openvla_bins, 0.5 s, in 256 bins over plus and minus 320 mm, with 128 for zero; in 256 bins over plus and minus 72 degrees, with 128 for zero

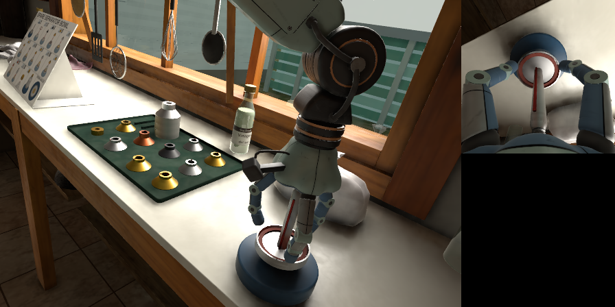R 85 117 433, -16 90 41, 5 -41 91, 76, tips 0 -46 147, 40 23 147, -39 23 146. Base. Camera 351, 16 -90 -41

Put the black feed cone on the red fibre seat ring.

129 122 125 128 128 128 129 128 130 128 126 127 128 130 127 128 128 128 128
